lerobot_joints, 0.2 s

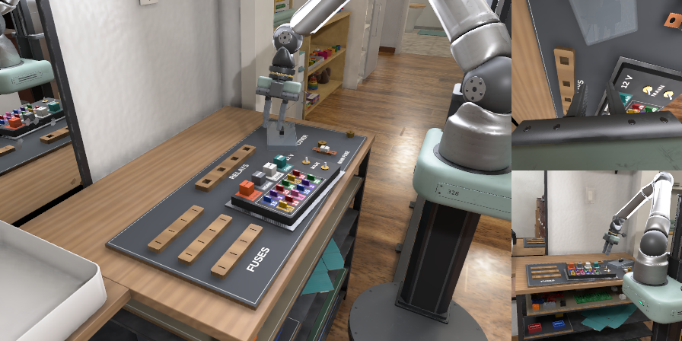R joints 132 42 47 110 -18 39 -93, 60 -487 109, 31 -3 -95, -23 97 -10, 28. Torso joints 481. Base. Camera 948 -71 521, -77 -41 -49, -47 88 0
{"j1.pos": 131.7, "j2.pos": 41.8, "j3.pos": 46.9, "j4.pos": 110.2, "j5.pos": -17.9, "j6.pos": 39.3, "j7.pos": -93.3, "grip.pos": 25, "t1.pos": 481.0, "forward.pos": 0.0, "left.pos": 0.0, "turn_left.pos": 0.0}

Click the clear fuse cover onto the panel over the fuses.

{"j1.pos": 132.8, "j2.pos": 41.8, "j3.pos": 44.4, "j4.pos": 106.9, "j5.pos": -21.5, "j6.pos": 42.8, "j7.pos": -97.7, "grip.pos": 25, "t1.pos": 481.0, "forward.pos": -0.1, "left.pos": 0.0, "turn_left.pos": 0.0}
